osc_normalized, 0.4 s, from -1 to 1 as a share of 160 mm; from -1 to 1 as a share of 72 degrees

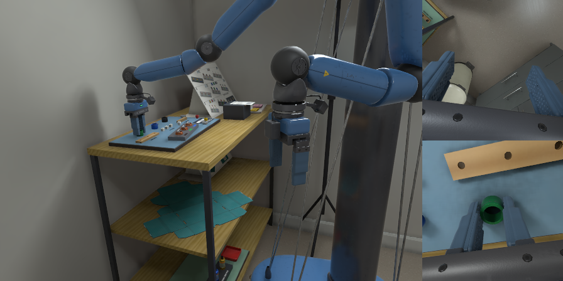R 608 -432 896, 0 0 -100, 59 81 0, 29. L 288 215 939, 0 0 -100, 0 100 0, 94. Base. Camera 578 749 1200, -21 -93 -30, -97 24 -5

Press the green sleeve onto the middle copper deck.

[-0.048, 0.012, 0.063, 0.000, 0.000, 0.000, 0.99, 0.000, 0.000, 0.000, 0.000, 0.000, 0.000, -1.00, 0.000, 0.000, 0.000]
